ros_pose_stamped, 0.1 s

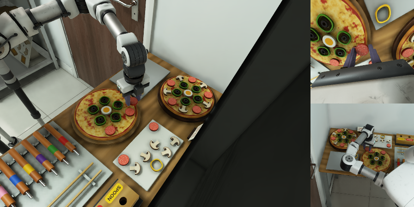R 713 -139 76, 0 0 -100, 88 48 0, 37. Base. Camera 669 -612 674, 17 59 -79, 98 -14 11
pose: {position: {x: 0.7129, y: -0.1390, z: 0.0757}, orientation: {x: -0.512, y: -0.859, z: -0.001, w: 0.000}}
gripper: {position: 0.0373}
base: {forward: 0.0000, left: 0.0000, turn_left: 0.000}

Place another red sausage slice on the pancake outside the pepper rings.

pose: {position: {x: 0.6780, y: -0.1004, z: 0.0737}, orientation: {x: -0.486, y: -0.874, z: 0.000, w: 0.004}}
gripper: {position: 0.0365}
base: {forward: 0.0001, left: 0.0001, turn_left: 0.000}
